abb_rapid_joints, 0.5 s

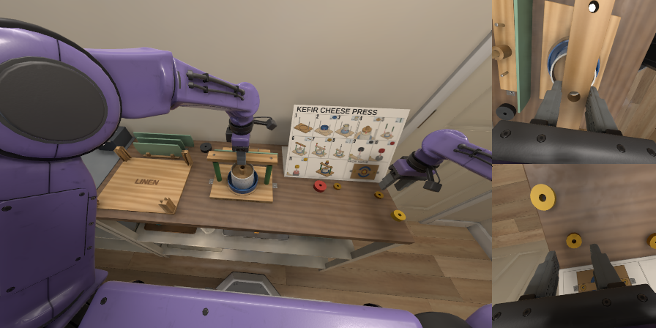R joints 140 69 24 88 -47 -87 32, 488 -504 83, 0 0 -100, -1 100 0, 47. L joints 149 -10 24 90 13 -68 136, 506 48 176, 0 0 -100, -100 0 0, 36. Torso joints 753. Base. Camera 126 6 604, 63 5 -78, 8 -100 0
T_ROB_R: MoveAbsJ [140.0,69.1,23.9,87.8,-47.2,-87.4,31.7], vmax, fine, tool0;
T_ROB_R: g_MoveTo 46.5;
T_ROB_L: MoveAbsJ [148.8,-9.6,23.7,90.0,13.4,-68.0,136.3], vmax, fine, tool0;
T_ROB_L: g_MoveTo 35.7;
Set_torso [753.3];
Set_base [0.0,0.0,0.0];

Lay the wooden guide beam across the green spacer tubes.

T_ROB_R: MoveAbsJ [139.8,69.0,23.9,87.7,-47.1,-87.4,31.7], vmax, fine, tool0;
T_ROB_L: MoveAbsJ [148.4,-9.8,23.5,90.0,13.1,-67.4,136.2], vmax, fine, tool0;
T_ROB_L: g_MoveTo 26.4;
Set_base [0.1,0.0,0.0];
